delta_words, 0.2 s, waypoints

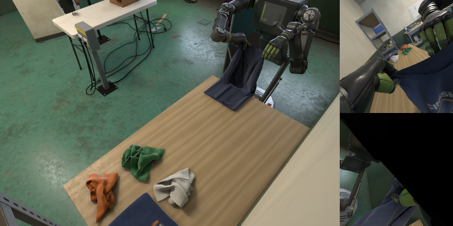R 431 767 1218, 47 87 11, 85 -49 18, 0, tips 14 40 124, 21 51 126, 4 47 126, -12 47 122, -28 88 110. L 545 765 1096, -41 89 -20, 66 44 61, 0, tips 17 -48 121, 21 -59 125, 4 -55 125, -13 -51 122, -27 -53 109. Base. Camera 1849, -3 76 65, 100 5 0

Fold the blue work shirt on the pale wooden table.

R down 5 cw 1t505533483i498479490m501490494r500500500l500501500 L down 5 tipaway 0t502480488i499518493m501509495r500500500l500500500 B500500500
